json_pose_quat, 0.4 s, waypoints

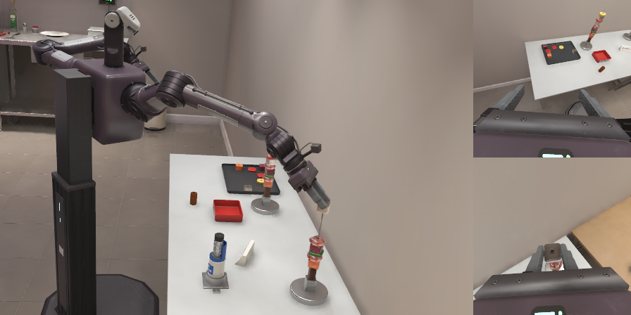R 282 -898 325, 37 -63 -68, -86 -50 0, 33. L 397 308 374, 47 -57 -67, -78 -63 0, 110. Base. Camera -775 -1714 950, 61 70 -37, 78 -62 10
{"right": {"position": [0.282, -0.898, 0.325], "rotation": [0.197, 0.795, -0.458, 0.345], "gripper": 0.033}, "left": {"position": [0.397, 0.308, 0.374], "rotation": [0.172, 0.825, -0.393, 0.367], "gripper": 0.110}, "base": [0.000, 0.000, 0.000]}

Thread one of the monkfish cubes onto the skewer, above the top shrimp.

{"right": {"position": [0.282, -0.898, 0.305], "gripper": 0.032}}
